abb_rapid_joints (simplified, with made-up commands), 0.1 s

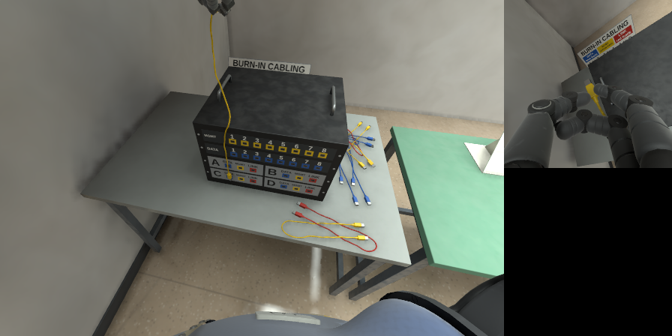R joints 147 13 -123 108 -61 4 -37, 825 8 1413, 68 -6 -73, -59 -63 -50, 0, tips 0 -7 169, 15 19 177, -15 -25 119. Torso joints 751. Base. Head -7 49. Camera 133 -13 1563, 64 -8 -76, -13 -99 0
MoveAbsJ [146.9,13.0,-123.2,108.2,-60.9,4.3,-37.4], v10, fine, tool0;
g_MoveTo 0.0;
Set_thumb [0.0,-6.7,169.4];
Set_index [15.2,18.8,176.9];
Set_middle [-15.2,-25.1,119.0];
Set_torso [751.2];
Set_base [0.0,0.0,0.0];
Set_head [-7.2,49.4];

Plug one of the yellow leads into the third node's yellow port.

MoveAbsJ [147.0,13.0,-123.1,108.2,-61.0,4.3,-37.3], v10, fine, tool0;
Set_thumb [0.0,8.9,158.9];
Set_index [15.2,-1.1,169.2];
Set_middle [-15.2,-25.2,118.7];
Set_base [-2.2,2.4,-0.1];
